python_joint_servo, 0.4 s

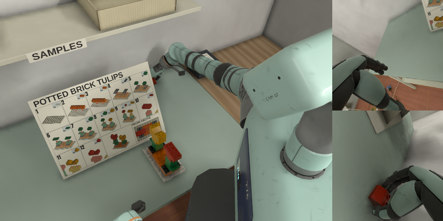R joints 11 53 17 45 105 -65 -84, 406 -672 779, 23 -31 -92, 81 59 0, 38, tips 12 14 104, 20 65 106, 5 64 106. L joints 76 59 -75 140 79 -111 134, 386 122 980, -1 0 -100, -100 0 1, 81, tips 13 10 103, 18 -89 104, 3 -90 105. Torso joints 276. Base. Camera 226 253 1630, 7 -66 -75, -99 -16 4
right.servo_j([0.196, 0.926, 0.300, 0.785, 1.835, -1.137, -1.464])
right.gripper.move(0.038)
right.move_thumb(0.012, 0.014, 0.104)
right.move_index(0.020, 0.065, 0.106)
right.move_middle(0.005, 0.064, 0.106)
left.servo_j([1.321, 1.022, -1.305, 2.445, 1.387, -1.929, 2.345])
left.gripper.move(0.081)
left.move_thumb(0.013, 0.010, 0.103)
left.move_index(0.018, -0.089, 0.104)
left.move_middle(0.003, -0.090, 0.105)
torso.move(0.276)
base.move(0.000, 0.000, 0.000)

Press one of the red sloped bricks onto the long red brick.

right.servo_j([0.206, 0.923, 0.300, 0.764, 1.833, -1.135, -1.480])
right.gripper.move(0.014)
right.move_thumb(0.012, 0.020, 0.104)
right.move_index(0.020, 0.056, 0.106)
right.move_middle(0.005, 0.055, 0.106)
